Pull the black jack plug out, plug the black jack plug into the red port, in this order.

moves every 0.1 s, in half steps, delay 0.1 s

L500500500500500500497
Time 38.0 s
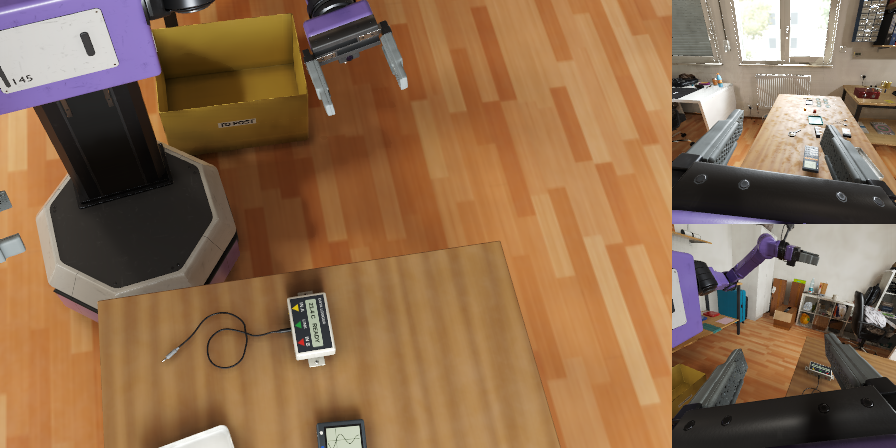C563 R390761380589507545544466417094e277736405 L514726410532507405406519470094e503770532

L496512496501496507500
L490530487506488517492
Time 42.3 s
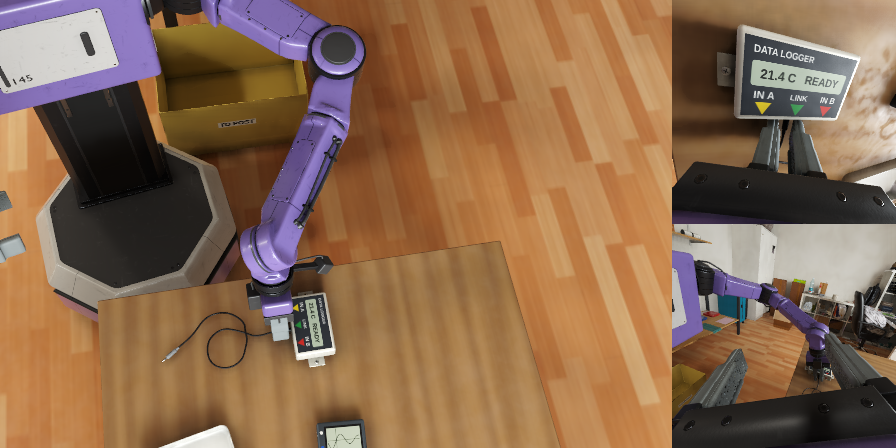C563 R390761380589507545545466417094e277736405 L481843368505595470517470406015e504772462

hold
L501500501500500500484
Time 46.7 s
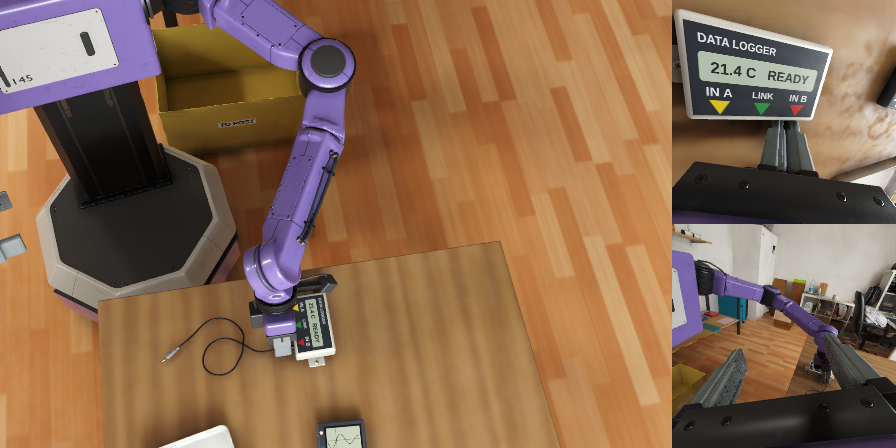C563 R390761380589507545545466417094e277736405 L483843360505595470516470406005e500772456

R500500500
L499500499500500500511
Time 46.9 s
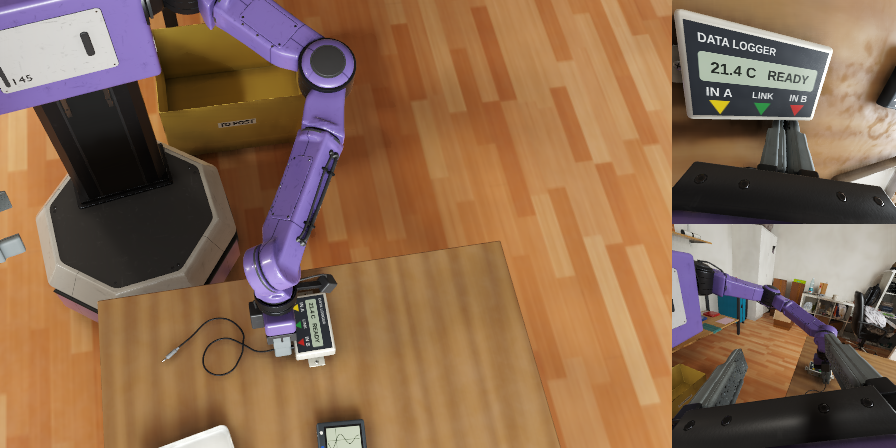C563 R390761380589507545544466417094e277736405 L483843360505595470516470406005e500772456

R500500500
L500500500
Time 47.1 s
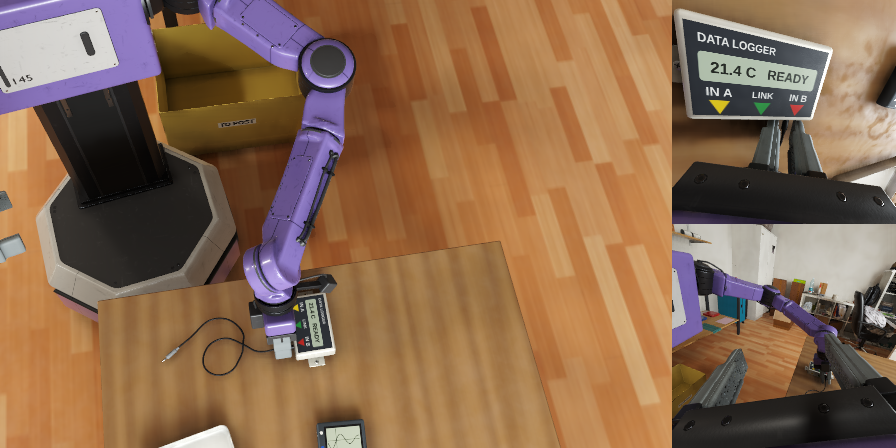C563 R390761380589507545544466417094e277736405 L483843360505595470516470406016e500772456

hold
L499492504500500500512
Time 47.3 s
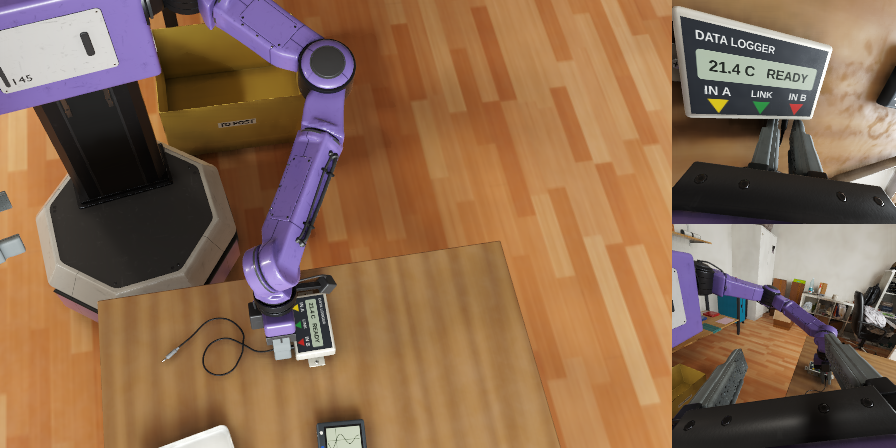C563 R390761380589507545544466417094e277736405 L483843359505595470516470406016e500772455

L496478507e506498508
L494456514500500500530
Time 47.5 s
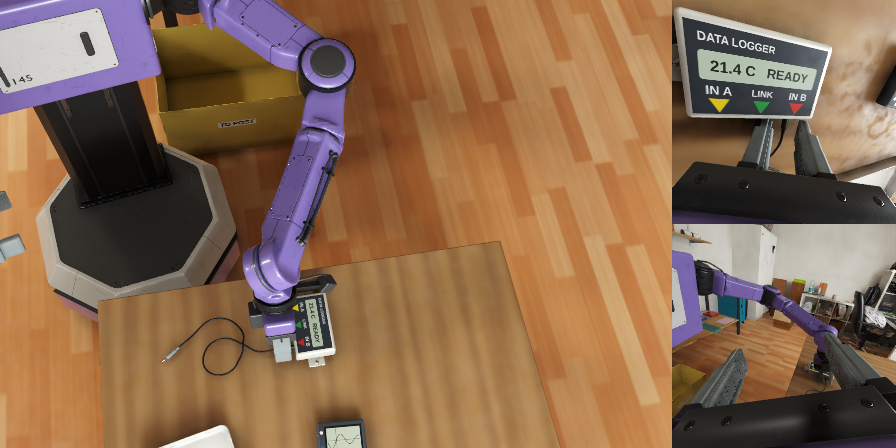C563 R390761380589507545544466417094e277736405 L482843360505595470516470406028e500772456

L490426521
L486406528500500500530
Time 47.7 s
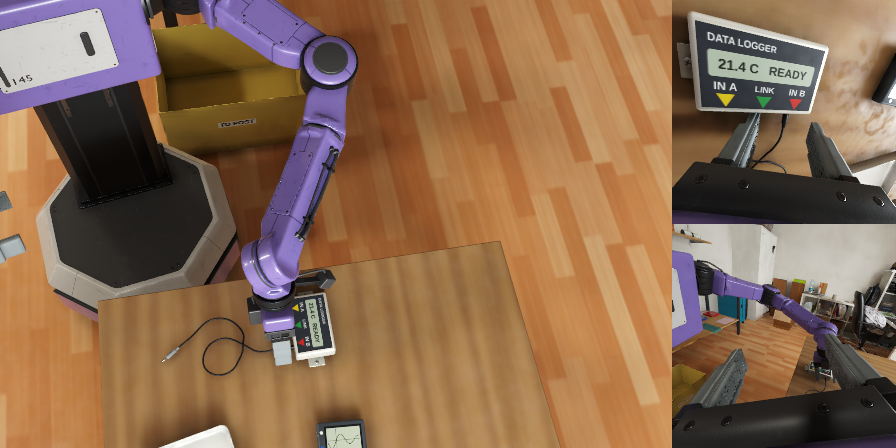C563 R390761380589507545545466417094e277736405 L482839361505595470516470406058e501772457

L483394531
L483400531500500500507
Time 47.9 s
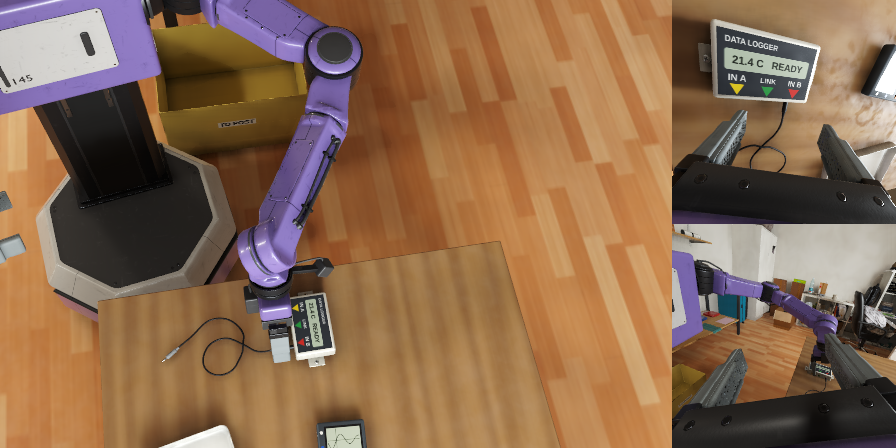C563 R390761380589507545545466417094e277736405 L481831363505595470516469406087e503769459

L486416526
L490440518
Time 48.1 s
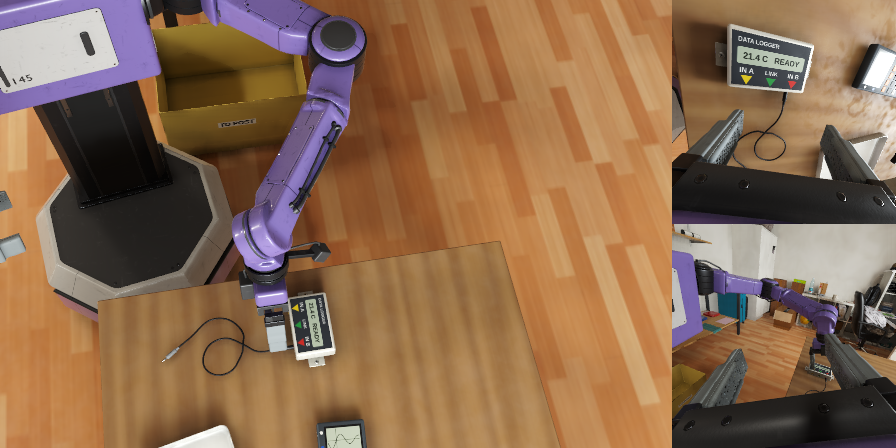C563 R390761380589507545545466417094e277736405 L480823366505595469516469406093e504765461

hold
hold
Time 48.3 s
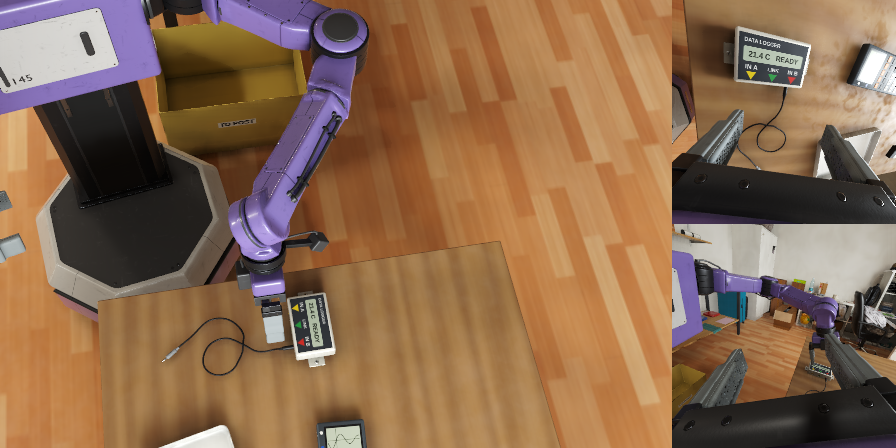C563 R390761380589507545545466417094e277736405 L479818367505595469516469406093e505763462

hold
hold
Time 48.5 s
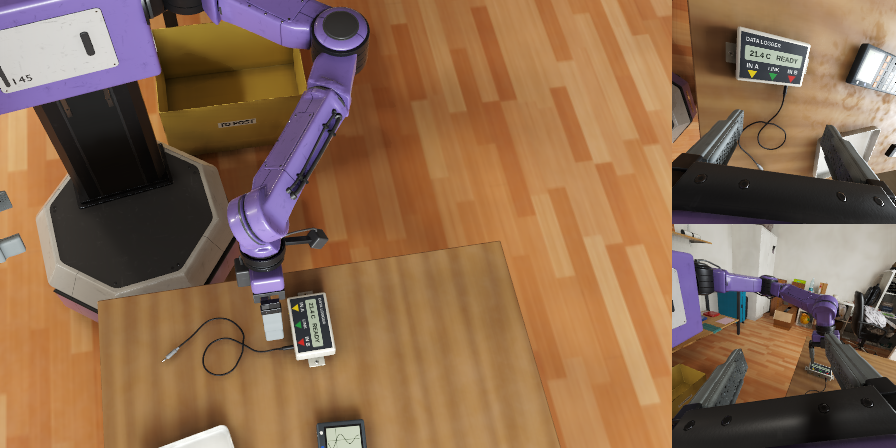C563 R390761380589507545545466417094e277736405 L479817367505595470516469406093e505762463

hold
hold
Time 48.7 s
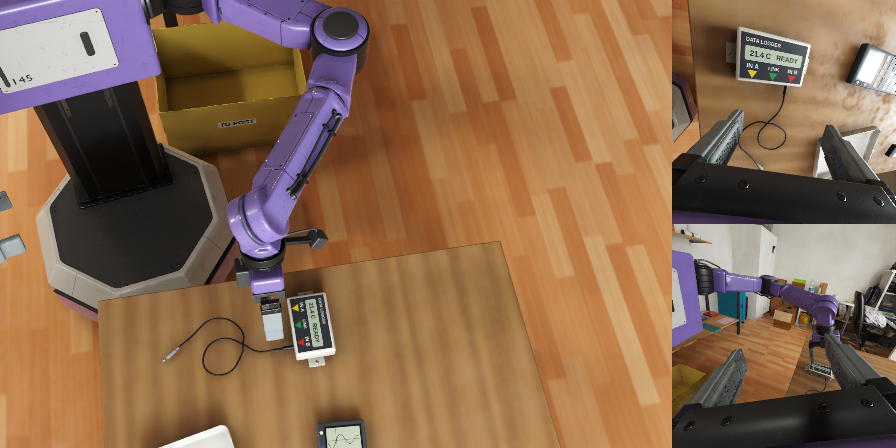C563 R390761380589507545545466417094e277736405 L479817367505595470516469406093e505762463

hold
hold
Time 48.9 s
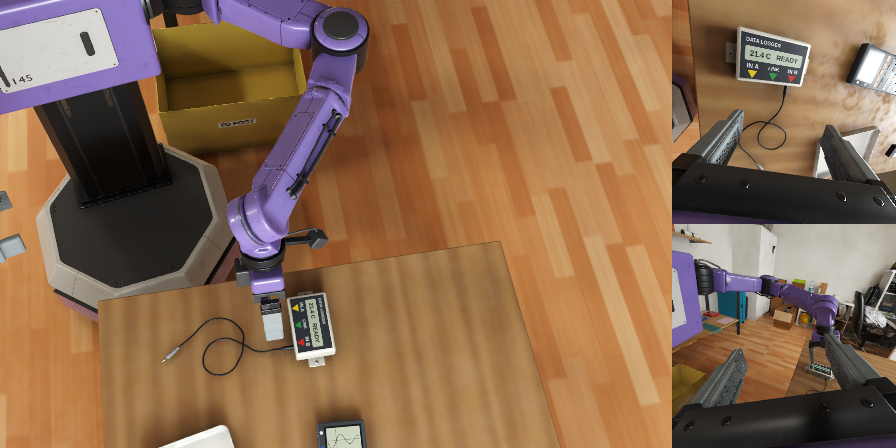C563 R390761380589507545545466417094e277736405 L479817367505595470516469406093e505762463

hold
hold
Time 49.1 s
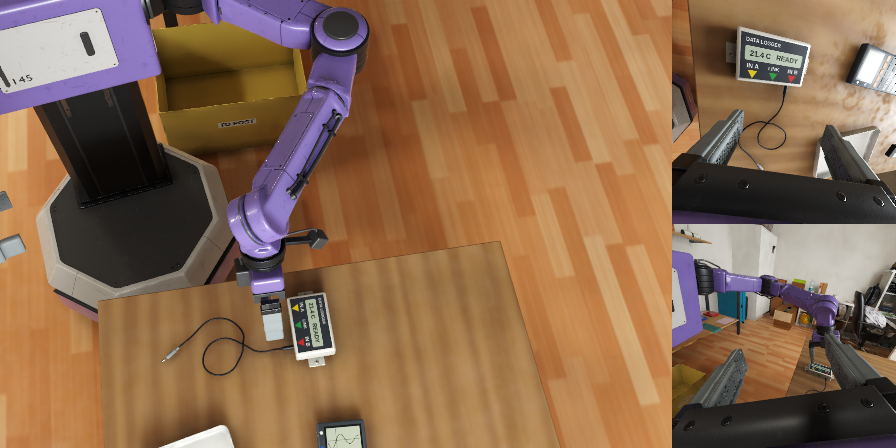C563 R390761380589507545545466417094e277736405 L479817367505595470516469406093e505762463

done
